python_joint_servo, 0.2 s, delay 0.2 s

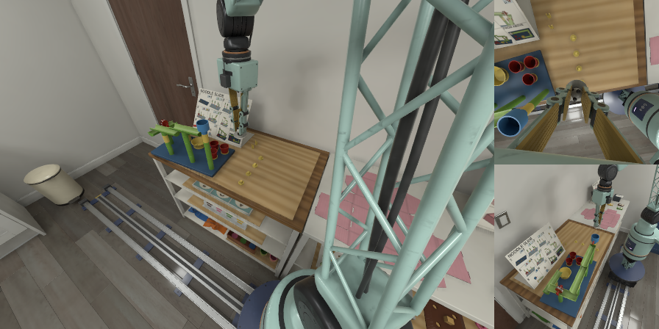R joints -1 13 111 -1 56 70, 637 4 314, 0 -1 -100, -94 -35 1, 23. Torso joints 31. Base. Head -20 43. Camera 58 181 666, 69 -25 -68, -34 -94 0
arm.servo_j([-0.011, 0.234, 1.938, -0.010, 0.973, 1.226])
arm.gripper.move(0.023)
torso.move(0.031)
base.move(0.000, 0.000, 0.000)
head.move(-0.348, 0.752)

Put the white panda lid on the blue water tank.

arm.servo_j([-0.081, 0.263, 1.821, -0.001, 1.061, 1.602])
arm.gripper.move(0.020)
